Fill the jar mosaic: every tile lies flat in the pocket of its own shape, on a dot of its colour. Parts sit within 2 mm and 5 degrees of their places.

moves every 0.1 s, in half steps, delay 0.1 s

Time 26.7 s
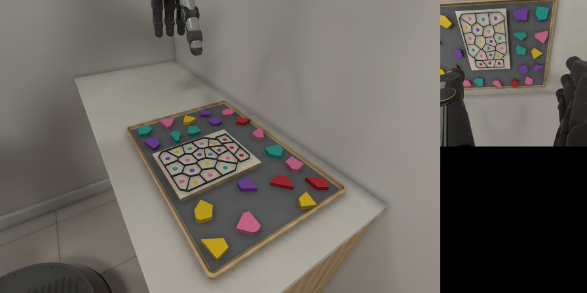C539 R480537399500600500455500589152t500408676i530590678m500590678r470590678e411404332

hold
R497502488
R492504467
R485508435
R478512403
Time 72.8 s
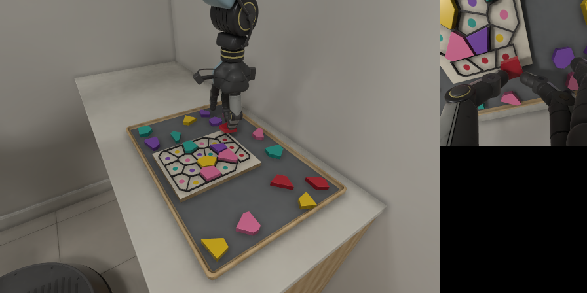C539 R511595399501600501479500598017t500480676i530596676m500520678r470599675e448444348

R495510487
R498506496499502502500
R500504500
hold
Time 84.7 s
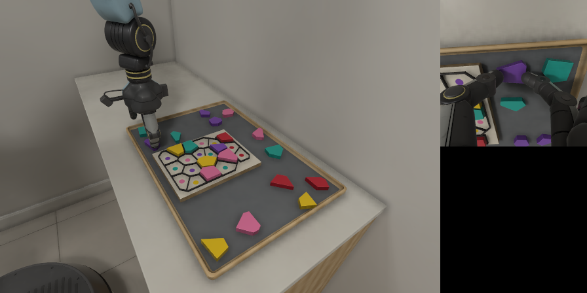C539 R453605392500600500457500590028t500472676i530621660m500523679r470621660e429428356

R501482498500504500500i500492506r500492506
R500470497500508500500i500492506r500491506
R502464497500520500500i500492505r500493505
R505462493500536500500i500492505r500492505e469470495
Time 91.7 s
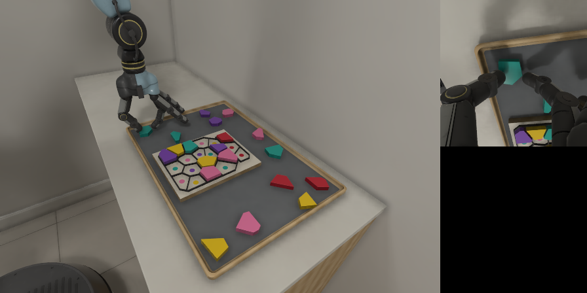C539 R445605408500600500593500538025t500475676i530625657m500524678r470620661e408430380

Rt500505500m500496500
Rt500505500m500496500
Rt500499500m500495500
Rt500503499i500500501m500497499
Rt500508497i500496504m500489496r500502499
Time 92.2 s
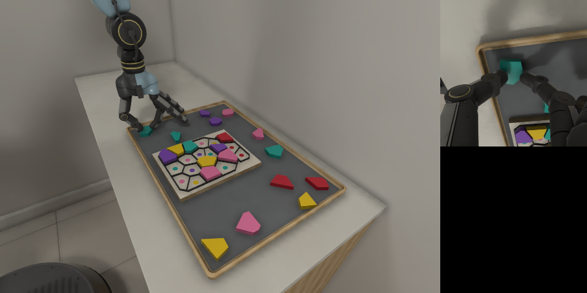C539 R445605408500600500593500538018t500478676i530625657m500520678r470620661e408430380

Rt500513495i500493506m500482493r500498502
Rt500515494i500493506m500480491r500493505
R500500500i500492506r500492506
R501492498i500492506r500492506
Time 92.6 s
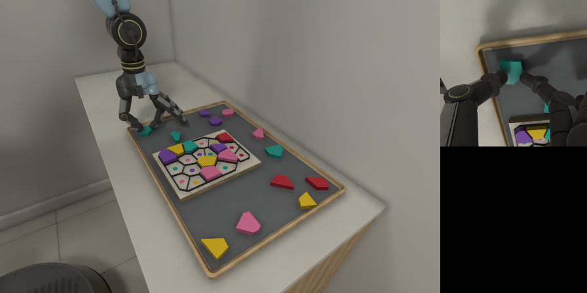C539 R445605408500600500593500538018t500478676i530618662m500520678r470616664e408430380

R502480497i500492506r500492505
R505470493i500492505r500492505
R508464486500498500500i500492505r500492505
R515462476500496500500i500492505r500492504
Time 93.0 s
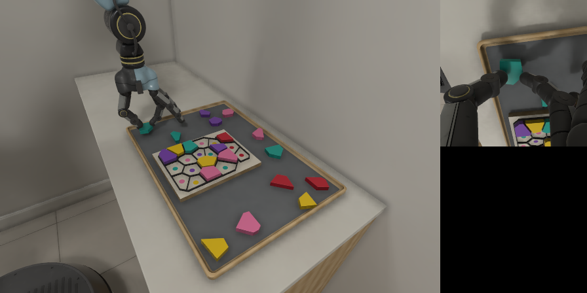C539 R446601407500600500593500538018t500478676i530608670m500520678r470607671e406427378

R529468459500494500500i500492504r500494503
R541478443500494500500r500495502
R552486427500492500500i500496502r500495502e531486456
R558490419500492500500i500495502r500495502e539490452
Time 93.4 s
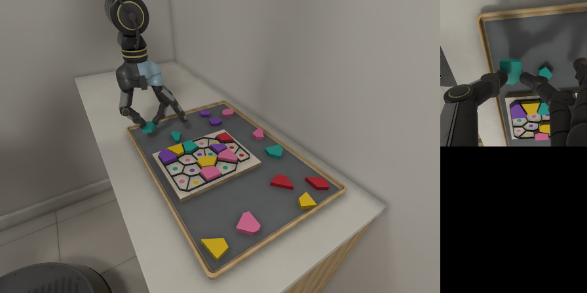C539 R452595397500600500591500542018t500478676i530599674m500520678r470599674e408422370

R562494414500492500500
R563498412498492499500
R561500411498492499500
R559500414500492500500
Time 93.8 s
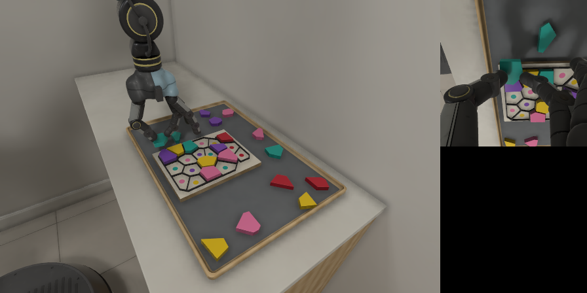C539 R465594379500600500588500548018t500478676i530595676m500520678r470595676e418420359

R553504425500492500500
R543508440500492500500
R528510461
R517510476498498499500
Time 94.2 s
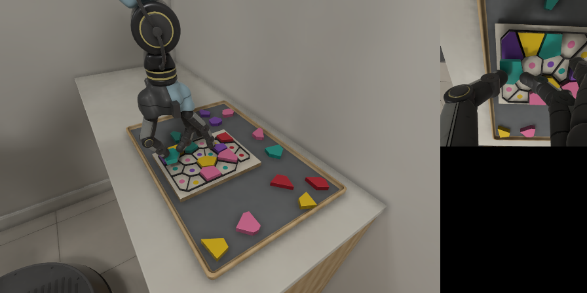C539 R475595364500600501585500553018t500478676i530595676m500520678r470595676e427421348

R508510489
R502508497
hold
hold
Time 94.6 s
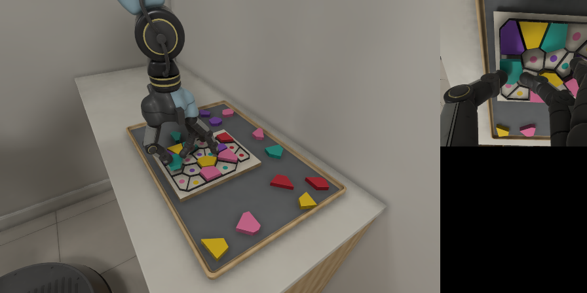C539 R477597362500600500585500553018t500478676i530595676m500520678r470595676e430423346

hold
R499510502500498500500t500514495m500481492
R500518503t500512496m500484494
R500520503t500511496m500485494
R500516500t500510497m500487495
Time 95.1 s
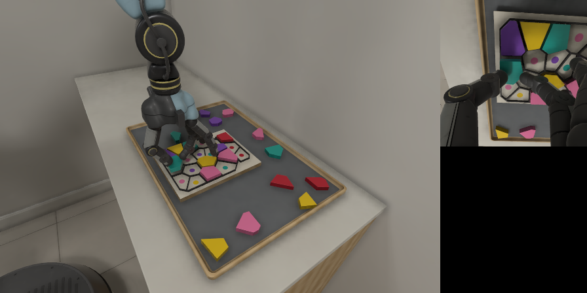C539 R477599362500600500584500554018t500478676i530595676m500520678r470595676e431424347

R498512499t500509497
R500508500m500488495
R500506500
Rt500508497m500489496
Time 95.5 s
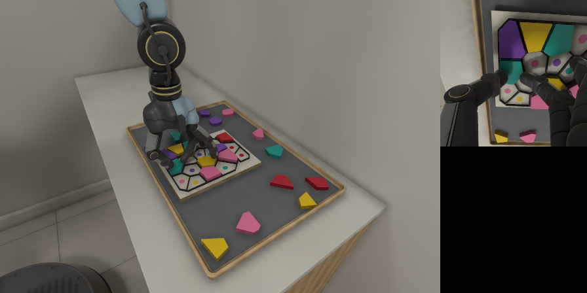C539 R477601362500600500584500554018t500479676i530595676m500520678r470595676e432426348

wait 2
R500500500t500506498i500503499m500491497r500503499
R500498500t500500499i500514493m500498498r500513493
R500492500502502501500t500492500i500517491m500506500r500521488
R502484494502508501500t500490500i500520487m500509500r500517490
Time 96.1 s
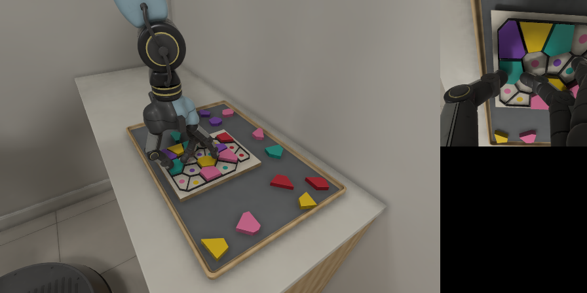C539 R477601362500600500584500554018t500478676i530599674m500520678r470599674e433426348

R512478477500528500500t500491500i500516489m500509501r500516489
R521478456500552500500i500513490r500511491
R534482431500576500500
R543488413500592500500
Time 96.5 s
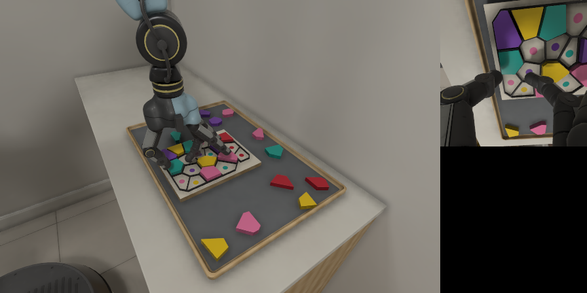C539 R480597356500600500596500529037t500469676i530623659m500529678r470622659e431423344

R547496406500598500500r500504496
R546500405500598500500
R546500405500598500500
R549500404500600500500r500503497
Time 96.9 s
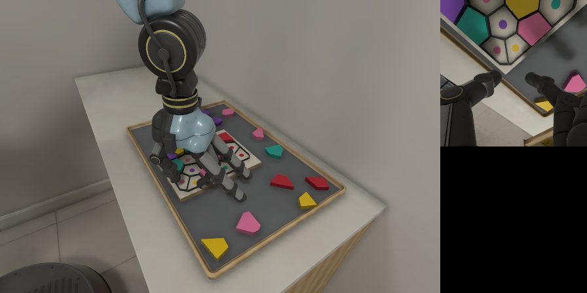C539 R488596338500600500594500466038t500468676i530624657m500529678r470621660e434424342

R549500404499600502500
R546502408499596502500
R540504420500586500500r500503497e526532509
R531508436498574499500e522530511
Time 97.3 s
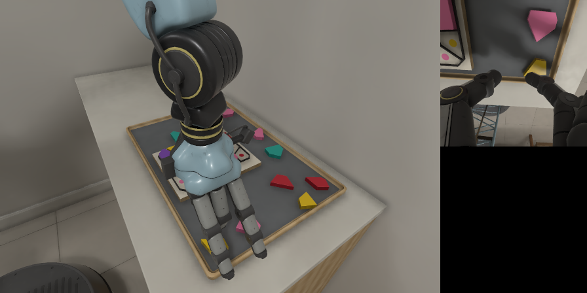C539 R498596318499600501547501412038t500468676i530624657m500529678r470620661e440430340

R521510456498552499500r500503497e519526508
R514510473498530499500r500503497
R507510487500514500500r500503497
R501508496r500503497
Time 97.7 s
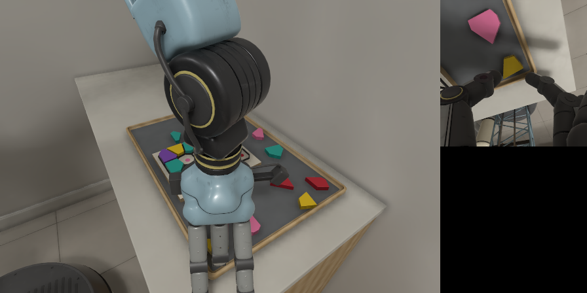C539 R503598307500600501507501400038t500468676i530624657m500529678r470618663e444435342

Rr500503497
R499502502498498499500
R499500502r500505496
Rr500506495
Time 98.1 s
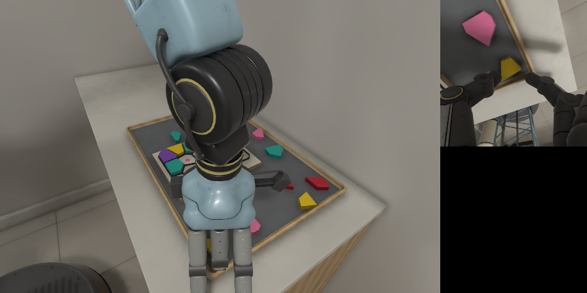C539 R503599307500600500505500400038t500468676i530624657m500529678r470616665e445436342

Rt500501500m500498500r500509492
R503494500t500505500m500495500
R504488501m500495500
R504486501t500505500m500495500
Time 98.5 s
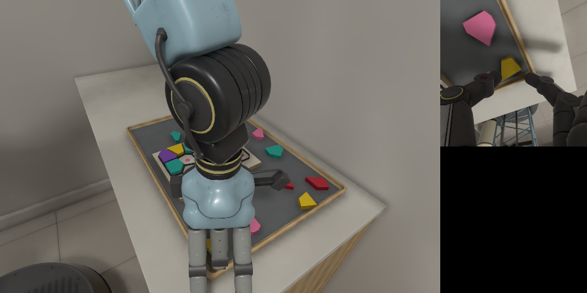C539 R503599307500600500506500400035t500469676i530624657m500527678r470620661e445436342

R503488500t500501500m500498499
R503496500t500504499i500498501m500493498r500502498
R503502500t500502500i500500499m500499500r500504496
R500504500i500500499m500497500r500503497
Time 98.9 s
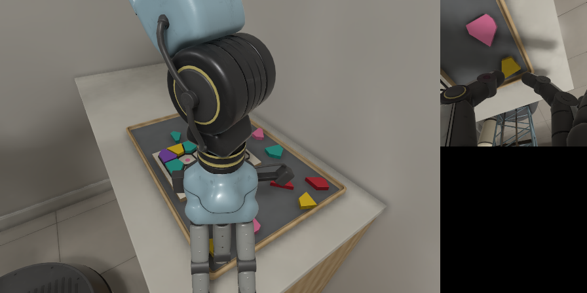C539 R504597307500600500506500400025t500474676i530624658m500522677r470621661e444435342

Rt500500501i500504496m500502501r500505496
Ri500503497r500503497
Ri500503497r500504496
R500502500
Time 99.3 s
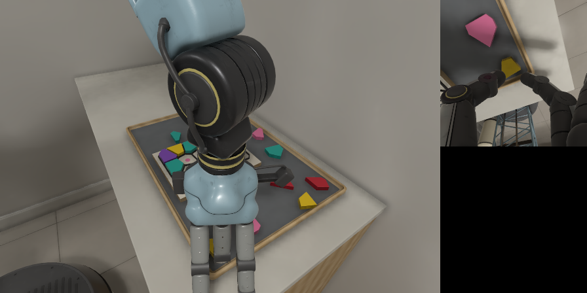C539 R504597307500600500506500400023t500475676i530619662m500521678r470623659e444435342

R500512500i500507494
R500522500t500501500
R501522498i500508493
R501516498i500503497
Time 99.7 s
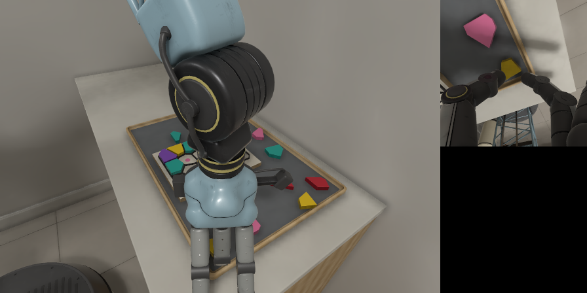C539 R504600307500600500506500400024t500475676i530623658m500522678r470625657e446437342

hold
hold
hold
hold
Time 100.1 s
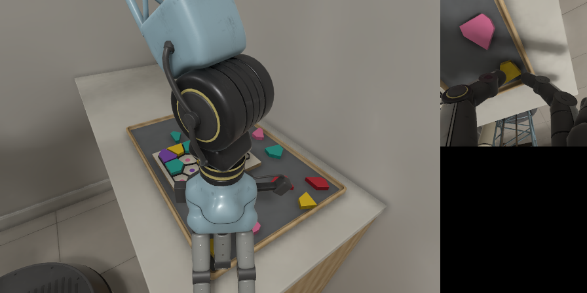C539 R504602307500600500506500400023t500476676i530625657m500522678r470625657e446438341

R500502500
R500506500
R500508500
R500510500
R500508500
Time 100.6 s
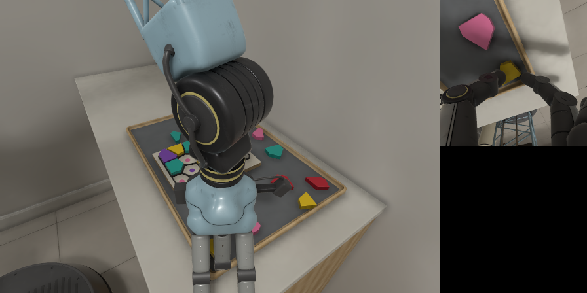C539 R504603307500600500506500400023t500476676i530625657m500522678r470625657e447439341

R500508500
R500508500
R500508500
hold
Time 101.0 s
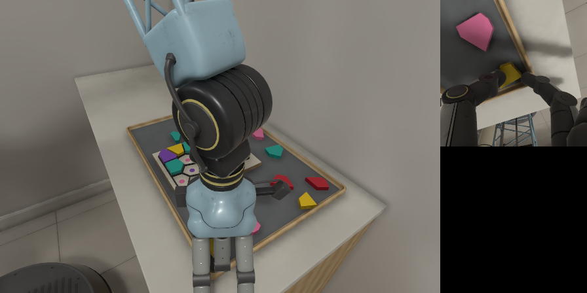C539 R504604307500600500506500400023t500476676i530625657m500522678r470625657e448440341

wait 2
Rt500502500m500499500
Rt500506500m500495500
hold
Rt500506500m500495500
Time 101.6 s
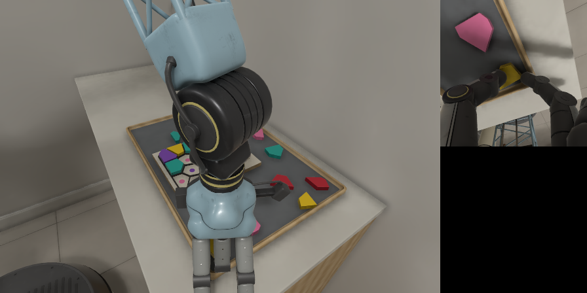C539 R504605307500600500506500400020t500477676i530625657m500521678r470625657e448440341

Rt500501499m500499499
Rt500506497i500497503m500490496r500497503
R500502500t500511495i500493506m500482492r500493506
Rt500515494i500493506m500477490r500493506
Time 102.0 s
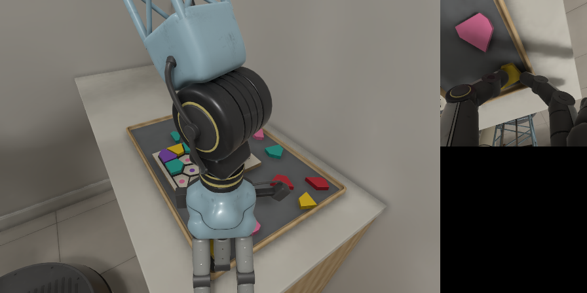C539 R504605307500600500506500400017t500480676i530625657m500520678r470624657e448440341

Ri500492506r500492506
Ri500492506r500492506
Ri500492506r500492506
Ri500492505r500492505
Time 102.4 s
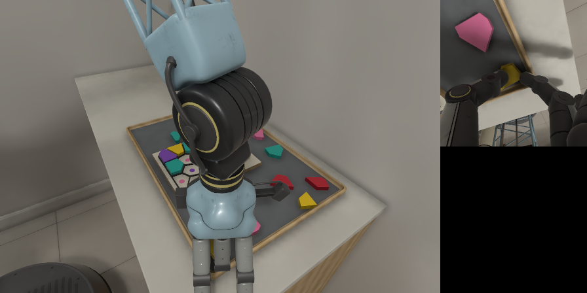C539 R504605307500600500506500400016t500480676i530615665m500520678r470615665e448440341

Ri500492505r500492505
R500500500i500492505r500492505
R500496500i500492505r500492505
R500490500500498500500
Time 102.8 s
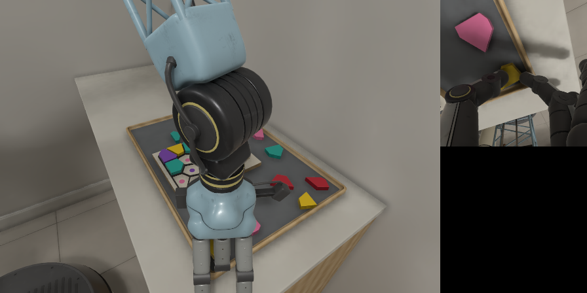C539 R504605307500600500506500400016t500480676i530605671m500520678r470605671e448440341

R498478503500496500500
R497470508500492500500
R496464517500482500500
R491462526500468500500
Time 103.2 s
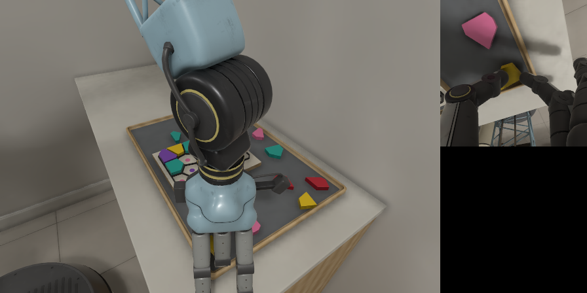C539 R504601308500600500509500400016t500480676i530600675m500520678r470599675e446437341

R484468547500448500500
R478478568500432500500
R474488587500420500500
R470494597499414502500
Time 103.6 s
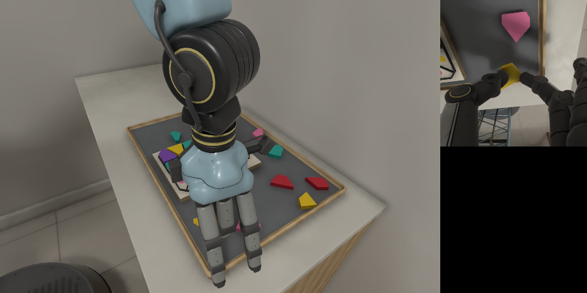C539 R501594317501600500543500410016t500480676i530599675m500520678r470599675e440430342

R467498602500412500500
R467500602500412500500
R473504586500420500500
R479506571502434501500
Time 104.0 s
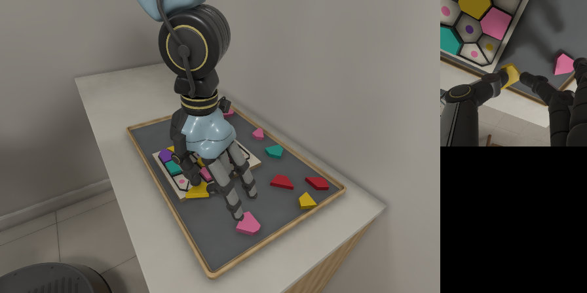C539 R495594338500600500589500454016t500480676i530599675m500520678r470599675e434426345

R487510550502454501500
R492510529502472501500
R495510514
R498508503500498500500
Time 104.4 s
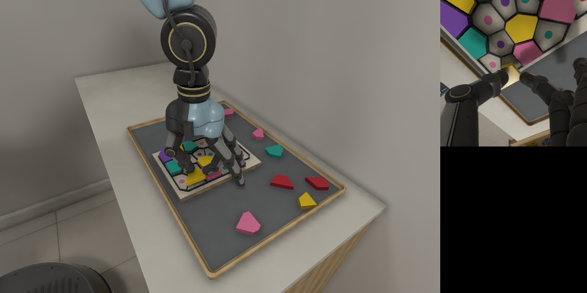C539 R491596350500600500600500490016t500480676i530599675m500520678r470599675e434426346

hold
R500500500
hold
hold
R499504504t500514494m500479491r500499500
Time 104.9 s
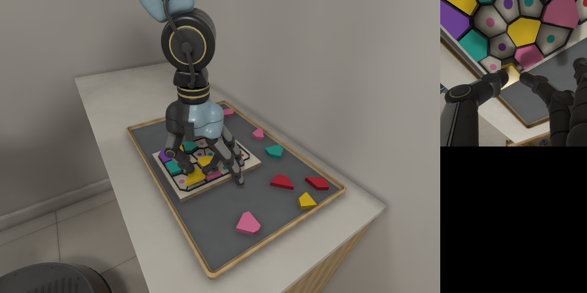C539 R491597350500600500600500491016t500480676i530599675m500520678r470599675e434427347

R499508509t500512496m500481493
R500512507t500510496m500483494r500499500
R500514503m500485494r500497501
R500514500t500509497m500486495
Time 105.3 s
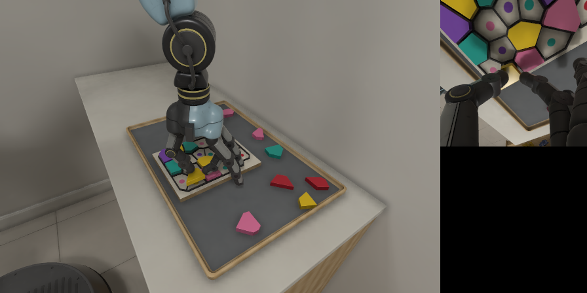C539 R491598352500600500600500491016t500480676i530599675m500520678r470598675e435428348

R500514500t500508497m500487495r500497501
R500510500
R500508500m500488495
hold
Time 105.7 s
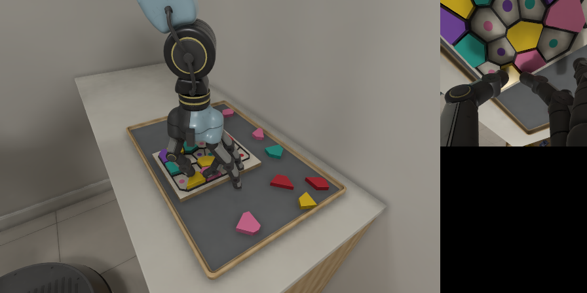C539 R491601351500600500600500491017t500480676i530599675m500520679r470594676e436430348

Rm500488496
hold
hold
Rt500505498i500502498m500491497r500503499
R499500502t500498499i500512493m500499498r500514493
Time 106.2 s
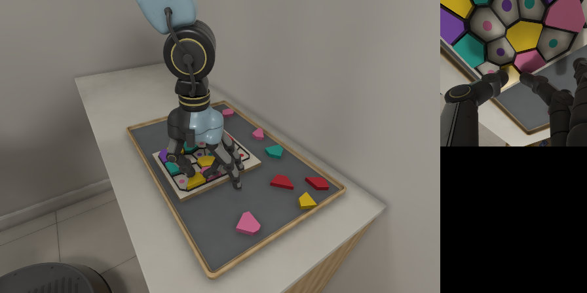C539 R492601351500600500600500491017t500480676i530599675m500520678r470594676e436430348

R500494500t500489500i500520487m500509500r500523486
R503484495500502500500t500486500i500520486m500513500r500522486
R520478480500508500500i500514489m500512501r500516489
R539478462500514500500r500510492e505496486
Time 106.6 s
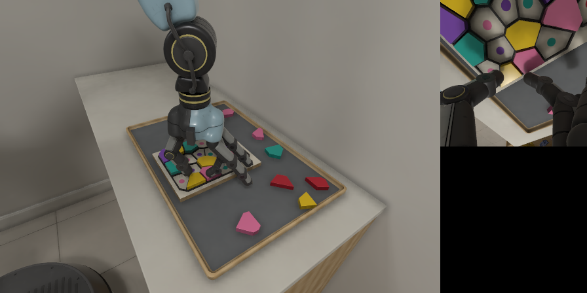C539 R492599351500600500600500490036t500470676i530620662m500529678r470618663e436429348

R562484441502522501500m500502500e519508477
R576490424500526500500t500499500r500502498
R583496414500526500500
R582500419500526500500r500502498
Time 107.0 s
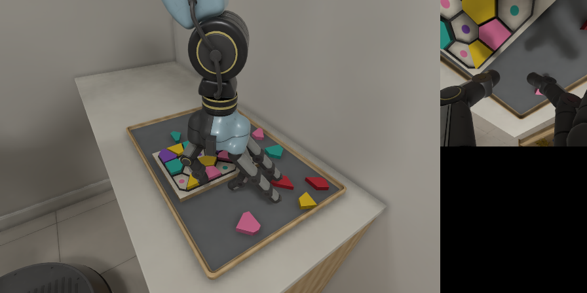C539 R505596337500600500597500474043t500466676i530624658m500532678r470623658e439431343

R572504431500524500500
R558508443501520498500
R538510461500514497500
R523512475498508499500
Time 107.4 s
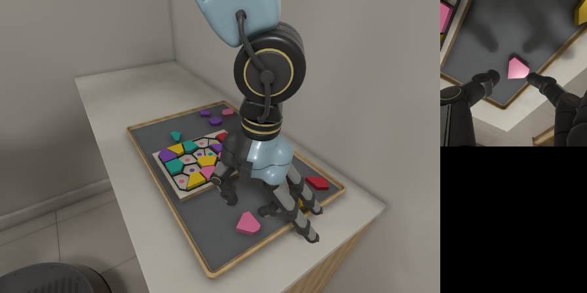C539 R520597323500600501591501459043t500465676i530624657m500532678r470623659e448437336

R511510491
R504506498
R500504500
hold
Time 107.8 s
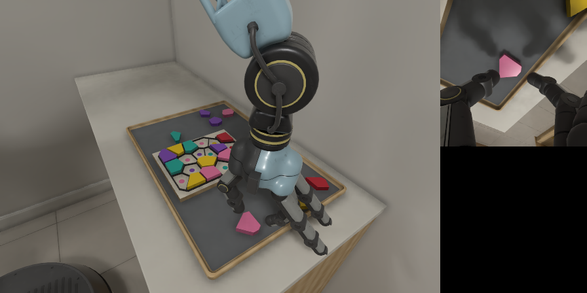C539 R522599321500600500590500457043t500465676i530624657m500532678r470623659e450440335

hold
hold
R497510500500502500500t500502500m500499500r500502498
R497522500t500505500m500495500
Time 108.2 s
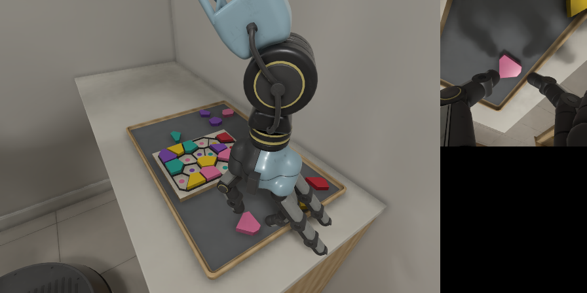C539 R522599321500600500590500457043t500466676i530624657m500532678r470623659e450440336

R499530502500502500500
R500526500t500505500m500495500
R500516500t500505500m500495500
R500508500t500505500m500496500
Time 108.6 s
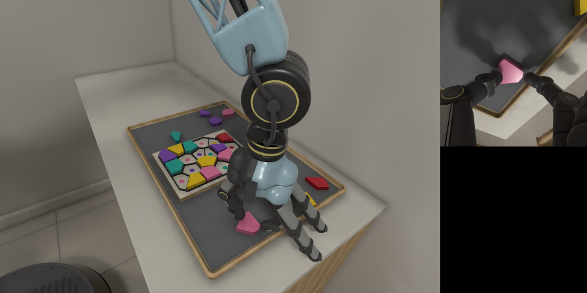C539 R521605321500600500590500455033t500471676i530624657m500527678r470622660e452443336

R500504500t500505500m500496500
Rt500505500m500496500
Rm500496500
Rt500505500m500495500
Rt500505500m500495500
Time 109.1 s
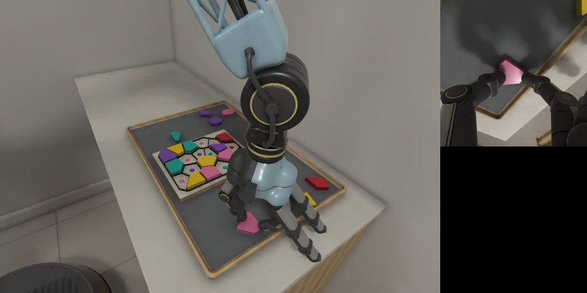C539 R521605321500600500590500455023t500476676i530624657m500523678r470622660e453444336

Rt500505500m500495500
Rt500502499m500496499
Rt500507497i500498502m500489495r500500499
Rt500512495i500494505m500481492r500496503
R498500499t500514494i500490508m500479491r500493506
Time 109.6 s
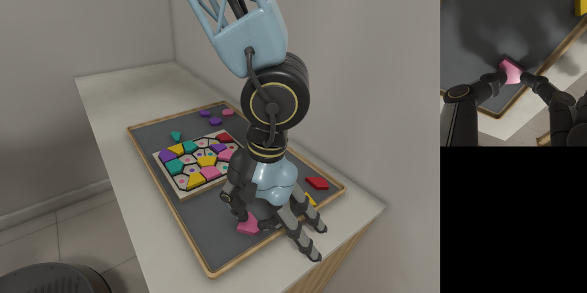C539 R522605321500600500590500455020t500477676i530624658m500521678r470621660e453444336

R500494500t500514495r500494505
R499482502i500492506r500495503
R497470508500502500500i500492505r500496503
R490462517500506500500i500492505r500498501
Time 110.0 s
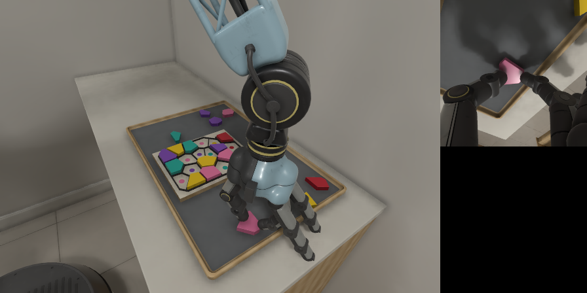C539 R521604321500600500589500455020t500478676i530614666m500521678r470611668e452443336

R486460530500508500500i500492505
R477468550500514500500i500492505
R470478570500518500500i500492504r500496502
R459486589500520500500r500494503
